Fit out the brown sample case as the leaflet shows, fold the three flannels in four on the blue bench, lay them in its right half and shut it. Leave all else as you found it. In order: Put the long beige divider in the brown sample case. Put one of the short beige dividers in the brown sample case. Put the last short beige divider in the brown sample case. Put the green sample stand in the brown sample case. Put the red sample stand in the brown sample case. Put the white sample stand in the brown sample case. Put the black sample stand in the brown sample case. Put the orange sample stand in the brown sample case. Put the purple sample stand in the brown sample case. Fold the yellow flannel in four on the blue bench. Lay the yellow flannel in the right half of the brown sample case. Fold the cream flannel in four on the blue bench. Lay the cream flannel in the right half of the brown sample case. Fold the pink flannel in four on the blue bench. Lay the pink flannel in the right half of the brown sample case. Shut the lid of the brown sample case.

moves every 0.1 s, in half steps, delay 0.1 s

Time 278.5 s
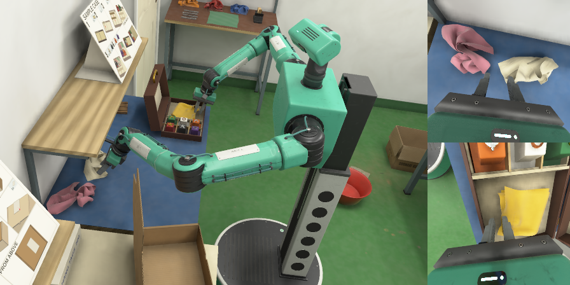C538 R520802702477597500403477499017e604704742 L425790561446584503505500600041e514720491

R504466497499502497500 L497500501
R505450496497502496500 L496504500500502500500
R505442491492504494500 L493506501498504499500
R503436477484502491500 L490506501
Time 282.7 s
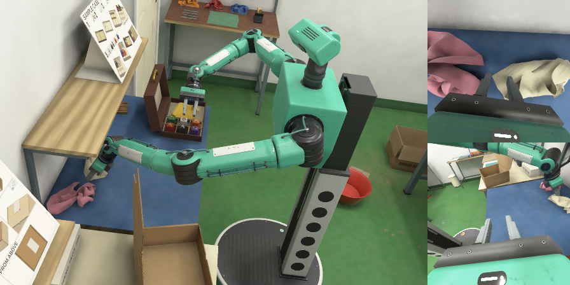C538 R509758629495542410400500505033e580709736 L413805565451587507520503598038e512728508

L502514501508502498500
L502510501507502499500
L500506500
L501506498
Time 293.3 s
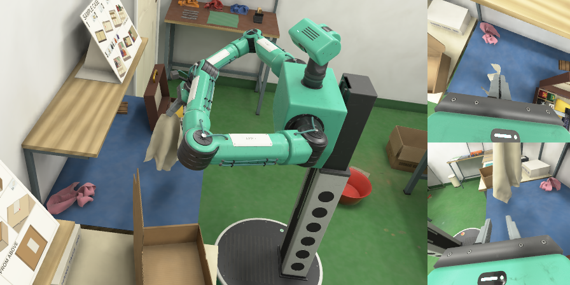C538 R509758629495542410400500505033e580709736 L488720569446584493488500599002e517686481

hold
hold
hold
hold
hold
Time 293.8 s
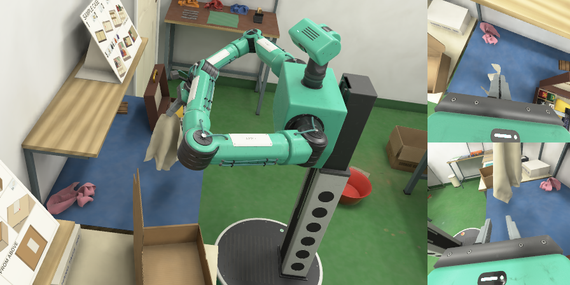C538 R509758629495542410400500505033e580709736 L488720569446584493488500599002e517686481

hold
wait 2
R501498498500500500516
R503496495500504500500 L499498497501496498500e501492503
R505494491502508501500 L495498497503490495500e503480504
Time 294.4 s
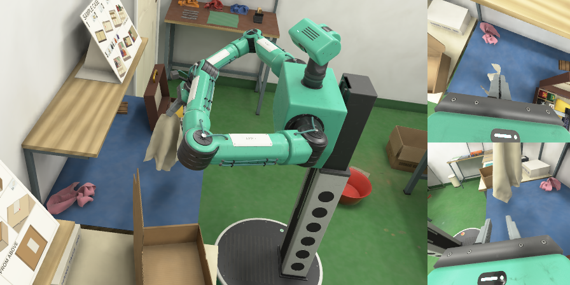C538 R509758629495542410400500505034e580709736 L488720569446584493488500599002e517686481

R507494488504514500500 L491496500505484491500e502472508
R509492484505518498500 L488496498505480491500e500478513
R509492482506520497500 L485496499506476489500e500478513
R509492480506520497500 L485496499506474489500e500474516
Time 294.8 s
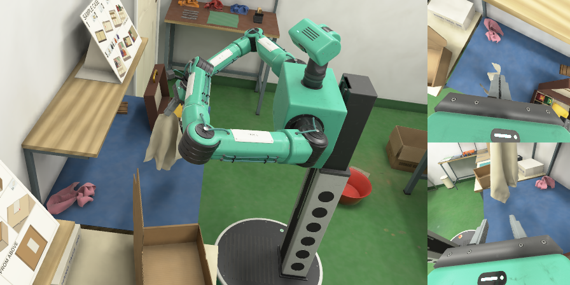C538 R510757626487545411401500515049e582707737 L486720569451587490477498597002e517681482

R507490479505520498500 L485496499506474489500e499482515
R507490479507520499500 L485496499507474488500
R505492478508522498500 L487496500507474488500
R502492479505522498500 L488498498506476489500e498490517
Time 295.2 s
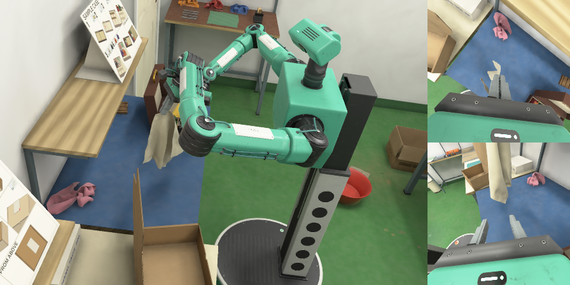C538 R511755622473550418405501531049e581698736 L482719569463592485456497590002e516678486

R501492482505516498500 L490498497505480491500e502478513
R503494486505512498500e469444481 L495496497504484493500e501482510
R504496488504510497500e478468486 L496496498503488495500
R503498486503510499500e482494491 L496498498503488495500
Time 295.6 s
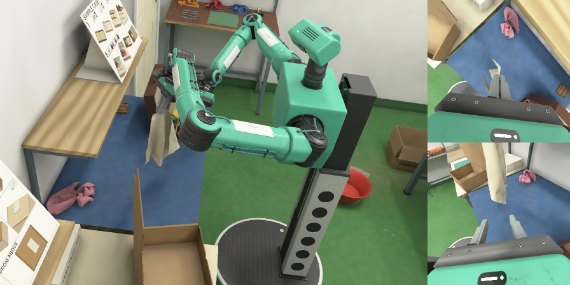C538 R511754619464553423409500542049e576687733 L479719569472594483444498583002e517674488

R501496482504514497500e491540500 L494498499505482491500
R498496478504520497500 L492498498506476489500
R493496480504524497500 L492500498507474490500
R491494479504524497500 L492498498509474491500
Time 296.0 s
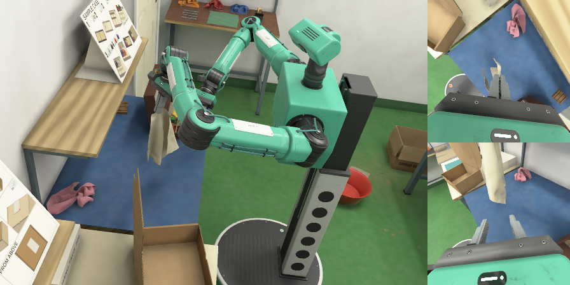C538 R511754616458556428414501551049e575695734 L478719569479596483434499575002e516675490

R490494476504522497500 L492498498511474492500
R493496476502522496500 L490498497512474495500
R493496476502522496500 L491500500512474495500
R493496476504522497500 L491498500512474495500
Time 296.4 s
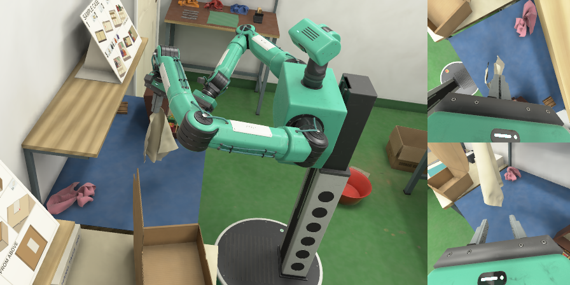C538 R508753611447559439425501566049e567705730 L475719569488599488419498559002e515678490

R494496474504522497500e447512467 L494498499514474496500
R494496474502522496500 L494498499514476496500
R494496474502522496500 L492498498512476495500e500506496
R494496474502522496500 L492498498513474493500e500504496
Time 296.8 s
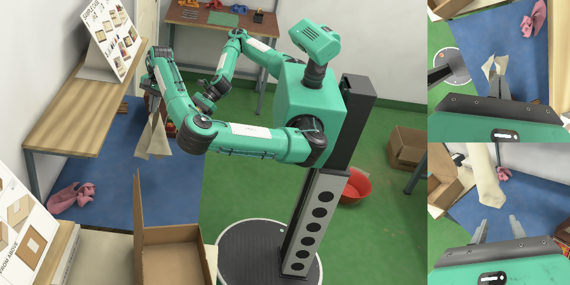C538 R507753607440561448435501576049e559707725 L473719569493600494410496544002e515679489

R492496473504522497500 L494498499513474493500
R492498473504522497500 L496498500514474496500
R493498471504522497500 L494498499514474496500
R493498471503522495500 L495498497512474495500
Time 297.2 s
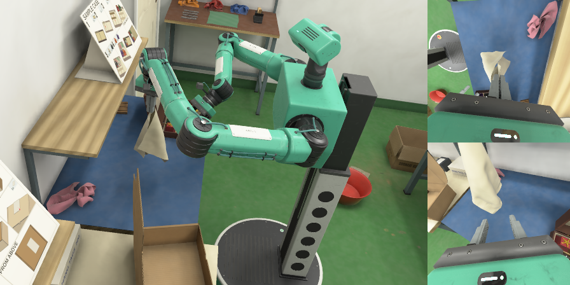C538 R505753601434563460449501586049e548709715 L471719570498600503403497526002e515680487

R492498473502520496500e451500447 L496498498512476495500
R494498477504518497500e457496449 L498498499511478497500
R497498480504516497500e464494458 L498498499508482498500
R497498485501512498500e473484465 L500498500506488497500
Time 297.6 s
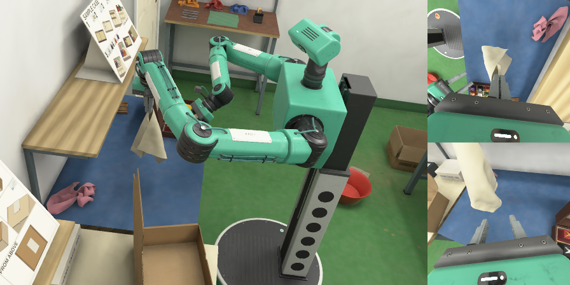C538 R503753596430566471462501593049e537710704 L470719569500599511400499508002e516683484

R500500491 L502498501504494497500
hold
hold
L503498499
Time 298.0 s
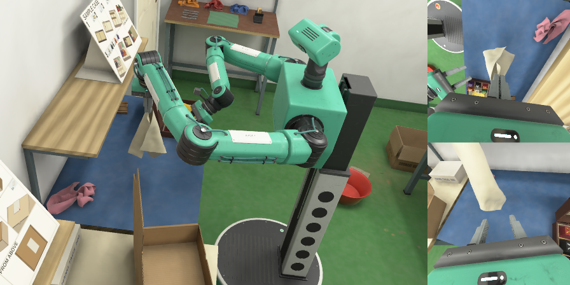C538 R502753594430567475467501595049e533708699 L469719569501599514400500502002e516683483

R502498501
hold
R502498501
hold
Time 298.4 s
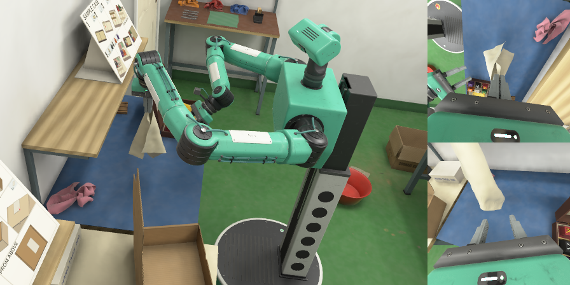C538 R502753594430567475467501595049e534708699 L469719569501599514400500502002e516683483

R502498501
hold
hold
hold
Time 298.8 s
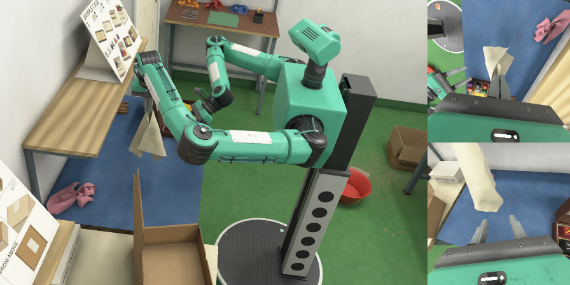C538 R502753594430567475467501595049e534708699 L469719569501599514400500502002e516683483

hold
hold
hold
hold
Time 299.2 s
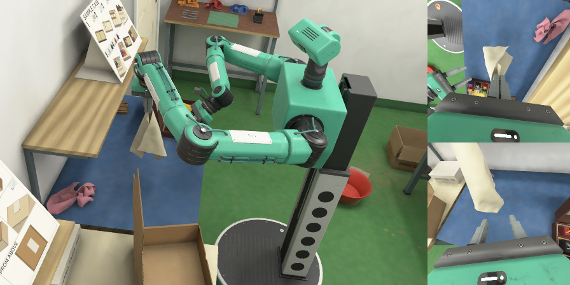C538 R502753594430567475467501595049e534708699 L469719569501599514400500502002e516683483

hold
hold
hold
hold
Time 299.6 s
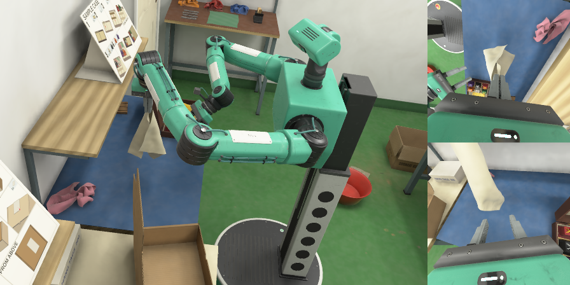C538 R502753594430567475467501595049e534708699 L469719569501599514400500502002e516683483

hold
hold
hold
hold
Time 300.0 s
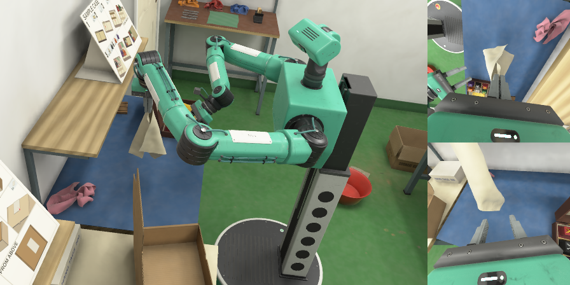C538 R502753594430567475467501595049e534708699 L469719569501599514400500502002e516683483

hold
hold
hold
hold
